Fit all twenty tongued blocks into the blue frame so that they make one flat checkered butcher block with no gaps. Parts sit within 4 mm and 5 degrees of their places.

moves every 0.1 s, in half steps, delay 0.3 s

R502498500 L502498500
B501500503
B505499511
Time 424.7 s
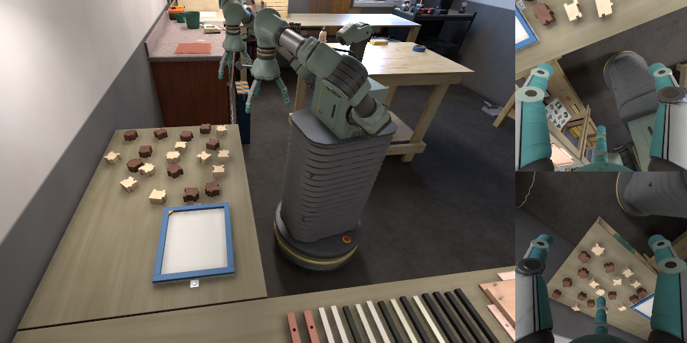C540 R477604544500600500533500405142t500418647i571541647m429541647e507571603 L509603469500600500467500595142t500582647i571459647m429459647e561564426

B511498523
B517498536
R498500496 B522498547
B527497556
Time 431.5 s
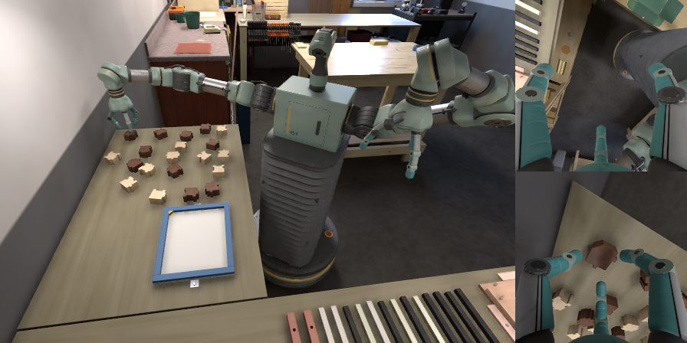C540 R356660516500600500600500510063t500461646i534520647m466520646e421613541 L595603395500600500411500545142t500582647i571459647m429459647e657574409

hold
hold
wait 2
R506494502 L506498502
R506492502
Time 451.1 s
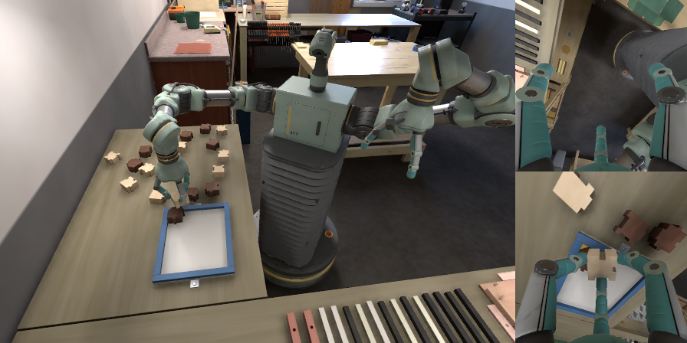C540 R440654400500600502600500507042t500470647i528518647m479513646e432603471 L596603395500600500411500545142t500582647i571459647m429459647e658574410

R494514468498528500500
R497508486
R498504498t501515495i484486493m510494496
R500500502500500502500
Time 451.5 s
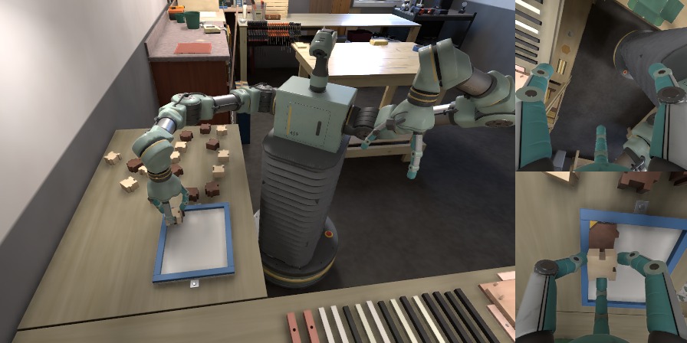C540 R439656386500600502596501472042t500470647i528518647m479513646e443605456 L596603395500600500411500545142t500582647i571459647m429459647e658574410

hold
hold
hold
hold
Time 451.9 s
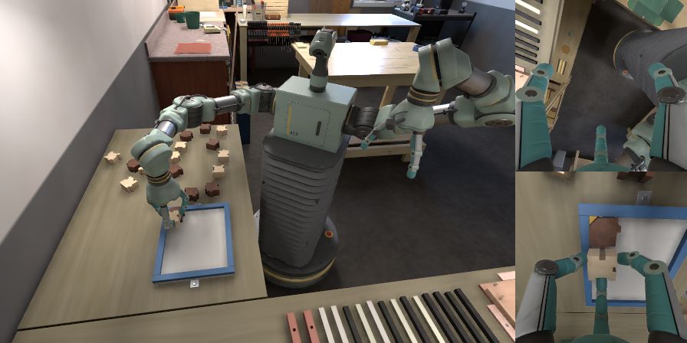C540 R438657384500600502594501466042t500470647i528518647m479513646e445606453 L596603395500600500411500545142t500582647i571459647m429459647e658574410

hold
R500498506t501515495m509494496
hold
R500498506
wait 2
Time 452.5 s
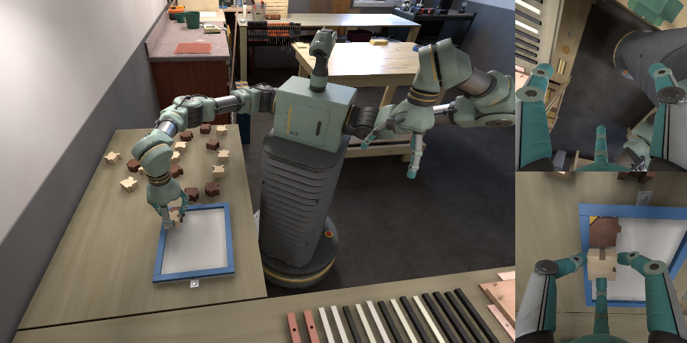C540 R438657384499600502594501466042t500470647i528518647m479513646e445606453 L596603395500600500411500545142t500582647i571459647m429459647e658574410

R500500504500502498500
R500500504502504498500
hold
R502500502
R502498504500502500500
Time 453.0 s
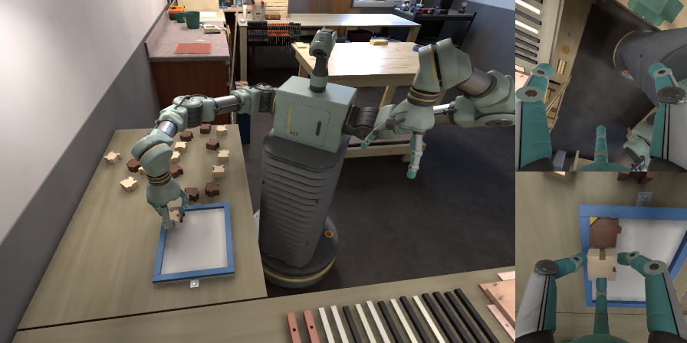C540 R438658384500600502594501466042t500470647i527518647m479513646e445606454 L596603395500600500411500545142t500582647i571459647m429459647e658574410

hold
R500498504
hold
hold
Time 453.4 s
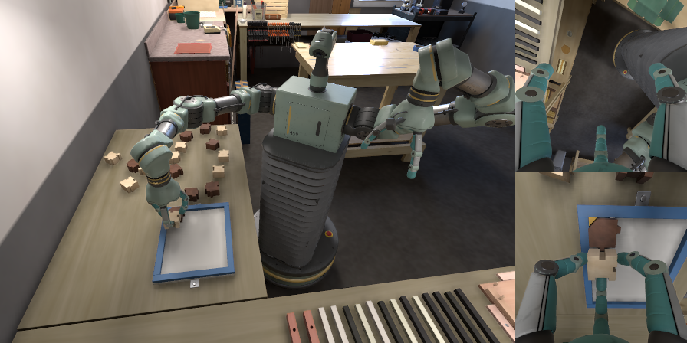C540 R438658384500600503594501465042t500470647i527518647m479513646e446606453 L596603395500600500411500545142t500582647i571459647m429459647e658574410

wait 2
R502500504
R502502504
R500506504
R500506502
R500506502
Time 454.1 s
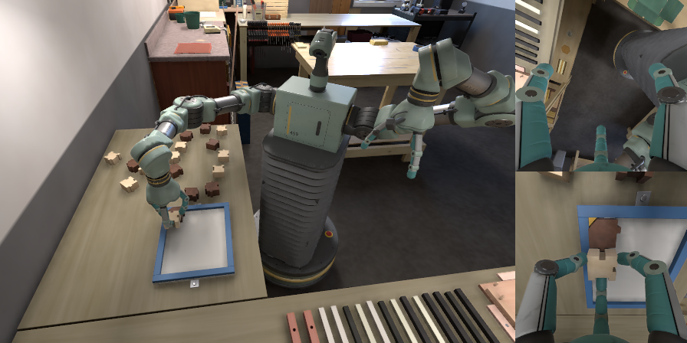C540 R438658384500600503593501464042t500470647i527518647m479513646e446606453 L596603395500600500411500545142t500582647i571459647m429459647e658574410

hold
hold
hold
R500502504
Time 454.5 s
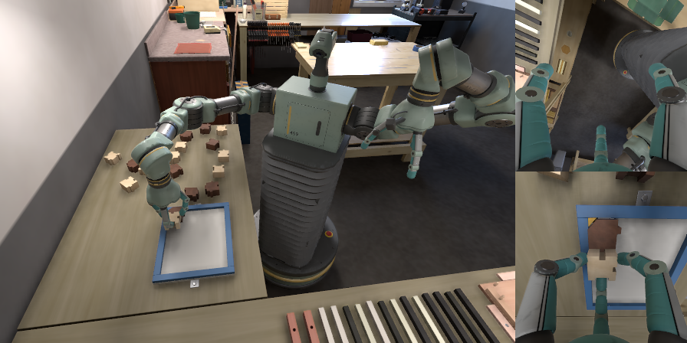C540 R438659384500600503593501464042t500470647i527518647m479513646e445607453 L596603395500600500411500545142t500582647i571459647m429459647e658574410

R500508506t501515495m508494497
R500518506498500500500
R500524506
R500530506
R500530504
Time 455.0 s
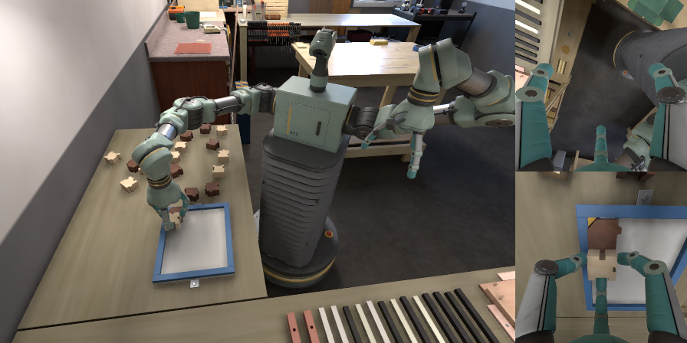C540 R438660384500600503593501464042t500470647i527518647m479513646e445608453 L596603395500600500411500545142t500582647i571459647m429459647e658574410

R500526504
R500518504
R500510504
hold
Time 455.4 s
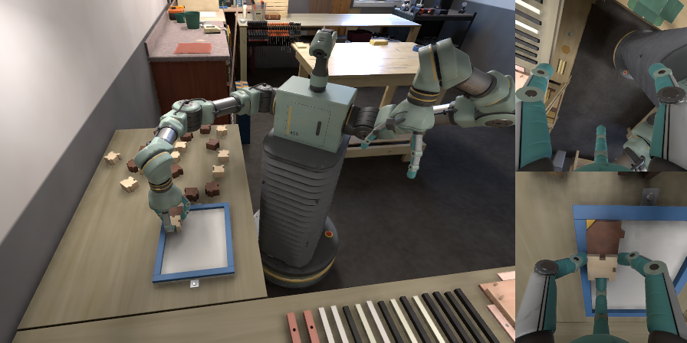C540 R438665385500600502593501464042t500470647i527518647m479513646e444611454 L596603395500600500411500545142t500582647i571459647m429459647e658574410

hold
R498504502t501511497i488489496m507496498
R498500502t500504499i496496499m502499499
R498498502t500499500i501500500m499500500
